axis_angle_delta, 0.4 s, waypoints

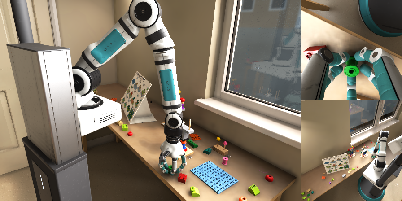R 260 -314 19, 0 0 -100, 67 74 0, 31, tips 0 -21 146, 21 -7 147, 14 20 147, -15 20 146, -25 -8 146. Base. Camera -355 -721 619, 71 61 -35, 66 -75 1

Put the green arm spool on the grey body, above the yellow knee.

position: 0.0 0.0 0.0; gripper: 1.6; thumb: 0.0 0.8 0.0; index: -0.8 0.3 0.0; middle: -0.5 -0.6 0.0; ring: 0.5 -0.6 0.0; little: 0.6 0.3 0.0
base: 0.0 0.0 0.0
